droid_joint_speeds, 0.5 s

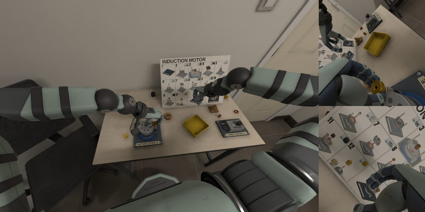R joints 159 63 24 124 56 10 -32, 463 -344 113, 0 0 -100, 99 -14 0, 40, tips 13 13 105, 20 66 106, 6 66 105, -8 34 55. L joints 125 16 63 115 25 -11 -66, 384 -73 105, 0 0 -100, -11 99 0, 18, tips 12 -23 104, 20 -54 105, 5 -53 106, -8 -35 48. Torso joints 633. Base. Head -16 51. Camera 128 -22 561, 61 -18 -78, -28 -96 0

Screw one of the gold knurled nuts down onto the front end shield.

[0.00, -0.01, 0.00, 0.00, 0.00, 0.00, 0.01, 0.51, 0.000, 0.000, 0.000, 0.000, 0.000, 0.000, 0.000, 0.000, 0.000, 0.000, 0.000, 0.000, -0.04, -0.26, -0.19, -0.55, -0.25, -1.05, -1.06, 0.96, 0.000, 0.000, 0.000, 0.000, 0.000, 0.000, 0.000, 0.002, -0.002, 0.000, 0.000, 0.000, 0.000, 0.000, 0.000, 0.000, 0.00, 0.00]
